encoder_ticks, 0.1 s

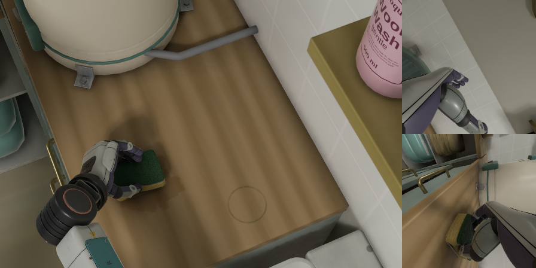R joints 79 31 -94 122 24 -59 13, 487 58 884, 65 -11 -75, 16 99 0, 41, tips 12 14 122, 21 71 123, 4 69 124, -12 61 120, -28 63 108. L joints 51 42 5 117 55 -63 108, 569 270 1317, 55 -82 16, -84 -54 11, 93, tips 15 10 122, 21 -103 119, 4 -105 123, -13 -106 119, -28 -102 98. Torso joints 357. Camera 360 -404 1998, 22 38 -90, 88 -47 2
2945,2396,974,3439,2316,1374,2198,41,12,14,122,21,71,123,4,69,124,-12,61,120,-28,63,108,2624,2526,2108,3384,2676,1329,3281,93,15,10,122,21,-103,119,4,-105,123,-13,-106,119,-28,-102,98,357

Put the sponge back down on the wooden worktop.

2938,2462,970,3489,2309,1385,2191,26,16,21,122,21,67,123,4,66,122,-12,61,120,-28,63,108,2624,2526,2108,3384,2677,1329,3280,93,15,10,122,21,-103,119,4,-105,123,-13,-106,119,-28,-102,98,357
